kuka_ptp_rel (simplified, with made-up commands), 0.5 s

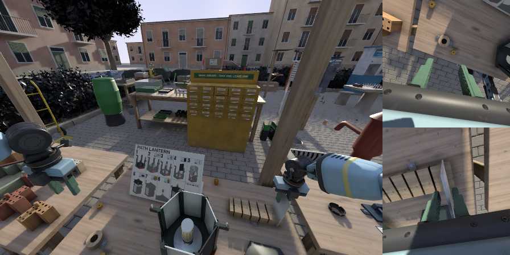R joints 108 49 -122 77 -82 62 36, 527 -400 867, 0 -1 -100, -18 -98 1, 24. L joints 132 76 -114 109 96 -89 -150, 413 428 1050, 1 0 -100, -4 -100 0, 50. Torso joints 483. Base. Camera 149 3 1434, 88 3 -47, 4 -100 0

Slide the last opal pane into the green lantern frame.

R: PTP_REL {A1 1.54, A2 0.79, A3 0.25, A4 1.24, A5 -0.03, A6 1.45, A7 0.30}
R: GRIP(0.2)
L: PTP_REL {A1 0.03, A2 0.09, A3 0.01, A4 0.07, A5 -0.02, A6 -0.02, A7 -0.01}
